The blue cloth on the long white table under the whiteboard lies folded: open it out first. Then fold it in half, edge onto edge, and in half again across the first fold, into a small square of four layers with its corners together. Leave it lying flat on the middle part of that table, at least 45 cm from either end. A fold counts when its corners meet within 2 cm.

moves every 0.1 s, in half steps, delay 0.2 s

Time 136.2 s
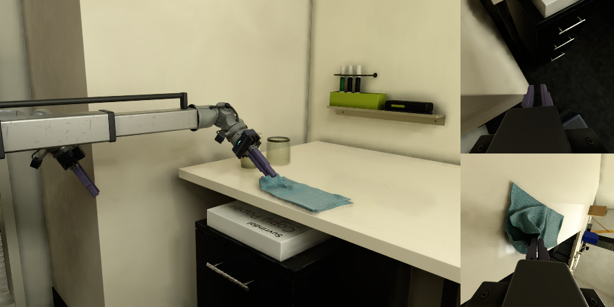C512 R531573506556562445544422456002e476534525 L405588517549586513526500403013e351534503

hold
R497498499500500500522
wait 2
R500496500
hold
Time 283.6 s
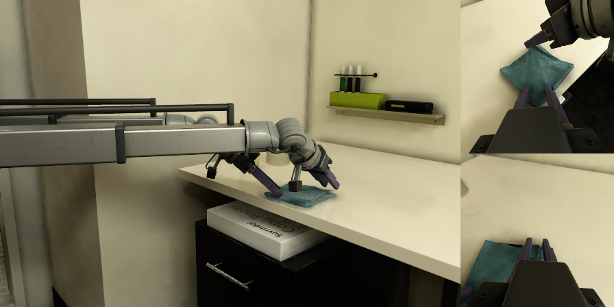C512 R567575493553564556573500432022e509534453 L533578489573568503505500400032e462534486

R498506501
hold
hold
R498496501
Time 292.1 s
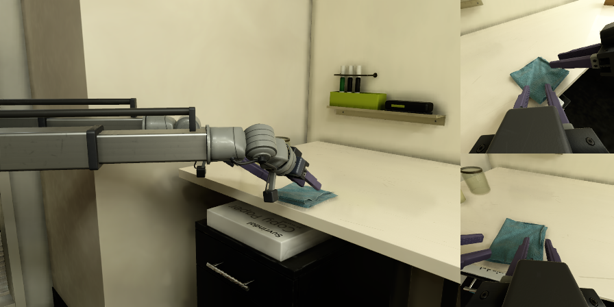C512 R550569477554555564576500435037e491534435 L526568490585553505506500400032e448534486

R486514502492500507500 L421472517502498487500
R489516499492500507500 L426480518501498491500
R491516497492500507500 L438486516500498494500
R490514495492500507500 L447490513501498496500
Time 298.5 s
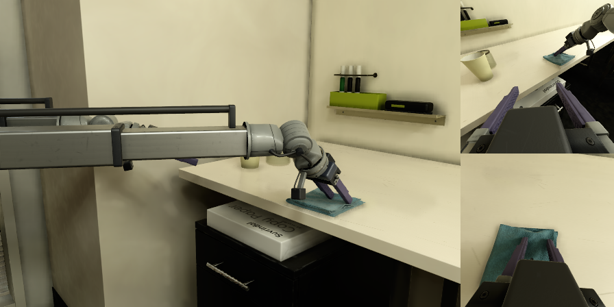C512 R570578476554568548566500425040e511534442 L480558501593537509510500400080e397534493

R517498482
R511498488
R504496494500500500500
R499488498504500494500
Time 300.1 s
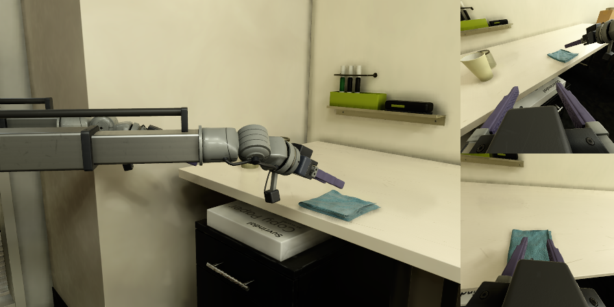C512 R559563463576545546552500414040e486534432 L480558501593537509510500400080e397534493

hold
R500508487497496505500
R502522472493492511500
R503532465490486514500
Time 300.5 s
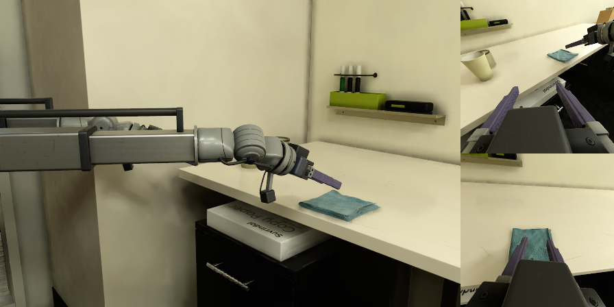C512 R559563462576546546552500414040e487534431 L480558501593537509510500400080e397534493

R502536472487484517500
R500538479487486519500
R498536486487490517500
R498526492490494514500
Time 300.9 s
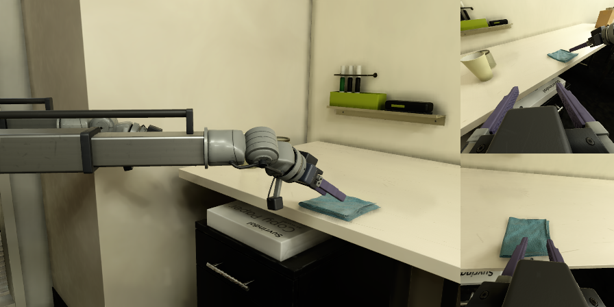C512 R560570456568555549559499419040e492534425 L480558501593537509510500400080e397534493

R494518496491498511500
R495514497494500508500
R496508499496500506500
R498504501497500503500
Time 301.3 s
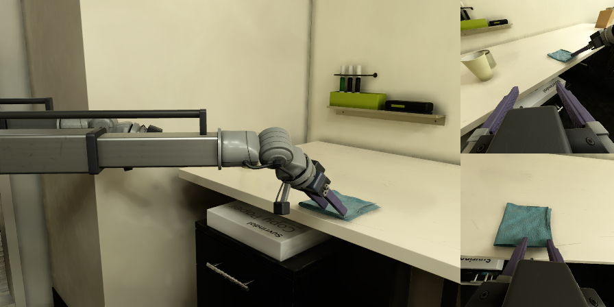C512 R559576454559566547563500422040e497534424 L480558501593537509510500400080e397534493

R498498501
R498486501503500495500
R498476501507500489500
R496466499512502486500
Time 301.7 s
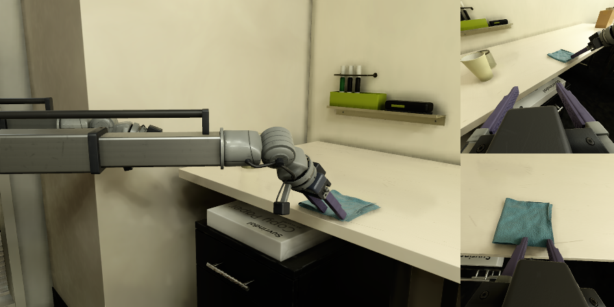C512 R559578454557568546563500422040e498534424 L480558501593537509510500400080e397534493

R493462498513506483500
R488464495512508486500
R484468495508510487500
R486474494507512489500
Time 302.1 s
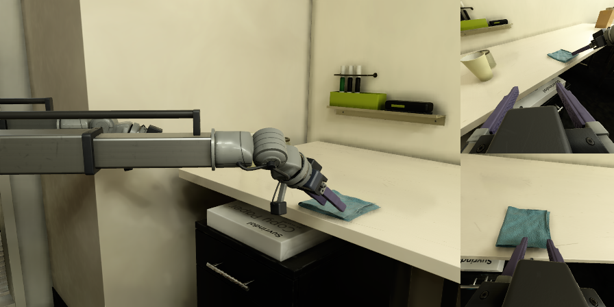C512 R558571453565558549560500420040e491534422 L480558501593537509510500400080e397534493

R486480496506510492500
R491486499503506495500
hold
R498496501
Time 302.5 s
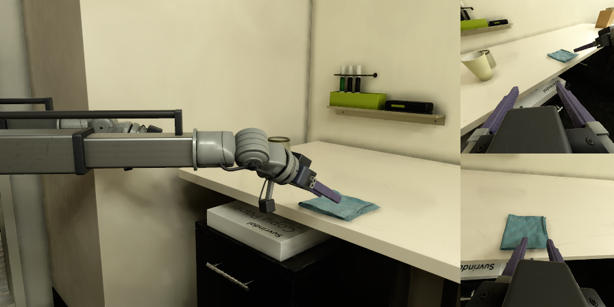C512 R556567452571552547555500416040e486534422 L480558501593537509510500400080e397534493

hold
R496496499500500500540
R485488499503506497500
R472478497506514492500
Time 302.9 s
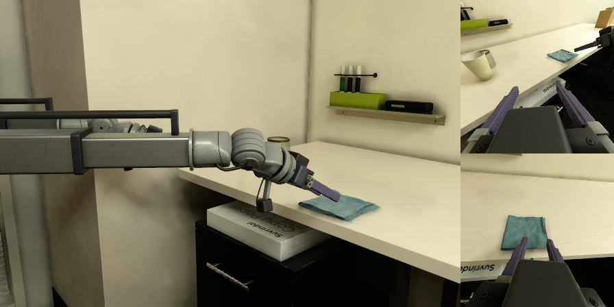C512 R555567452572551546554500416040e485534422 L480558501593537509510500400080e397534493

R458472495506520487500
R449468493506522487500
R441468492506524486500
R437468493504524486500
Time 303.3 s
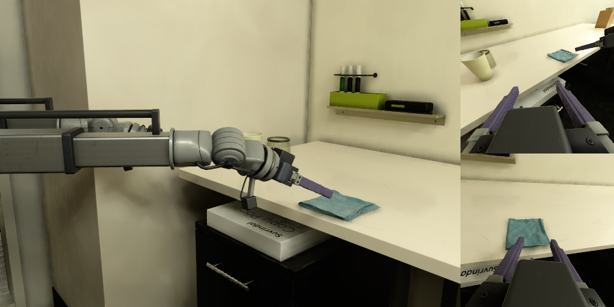C512 R547562451581544538543500410065e471534425 L480558501593537509510500400080e397534493

R438470497505522488500
R445476499503520491500
R455482498502516493500
R463486502503512495500
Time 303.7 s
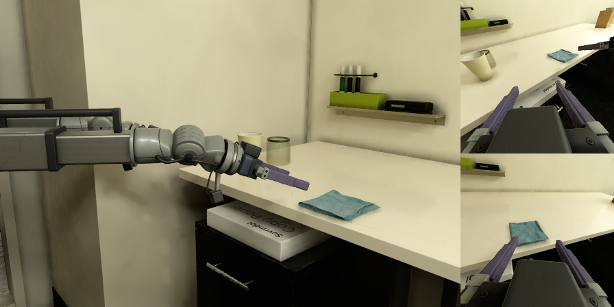C512 R536557450589536527529500404080e457534430 L480558501593537509510500400080e397534493

R479490500
R492494501499502498500
hold
hold
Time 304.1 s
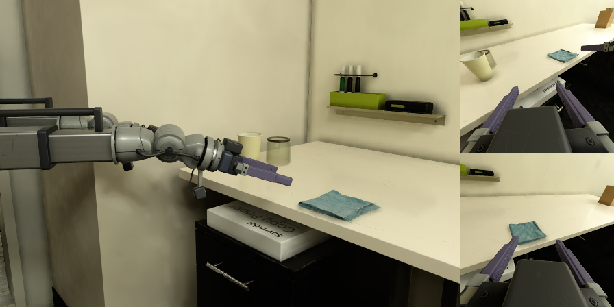C512 R530555449592533521522500402080e447534433 L480558501593537509510500400080e397534493

hold
hold
hold
hold
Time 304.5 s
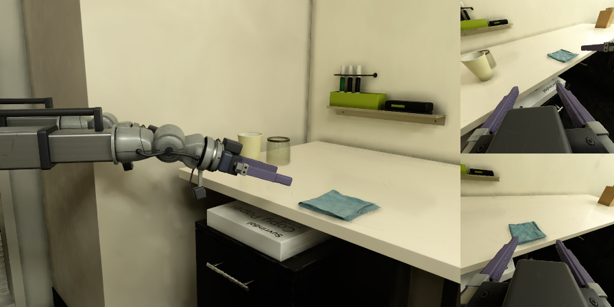C512 R530555450592533521522500402080e447534433 L480558501593537509510500400080e397534493

hold
hold
hold
hold
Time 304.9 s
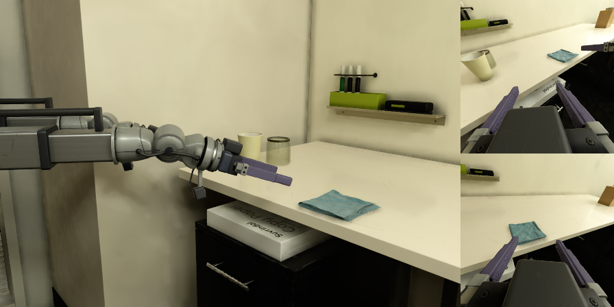C512 R530555450592533521522500402080e447534433 L480558501593537509510500400080e397534493

done
